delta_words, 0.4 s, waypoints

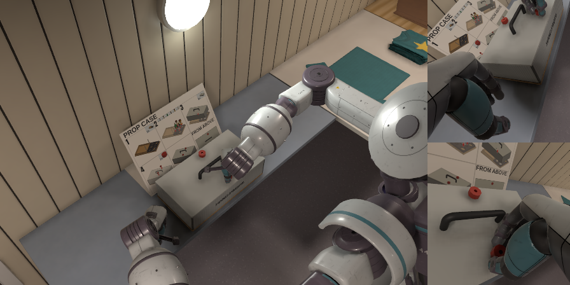R 56 1294 911, -1 100 -1, 0 1 100, 22, tips 22 35 154, 31 76 154, 5 78 154. L -180 1261 644, 0 100 1, -3 1 -100, 34, tips 21 -31 154, 30 -85 155, 6 -86 155. Base. Camera 2230, 0 77 64, 100 0 0

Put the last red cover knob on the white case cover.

R right 1 near 2 ccw 36 open 7t499496499i499504500m500504500 L right 0 close 1t500500500m500501500 B500500500
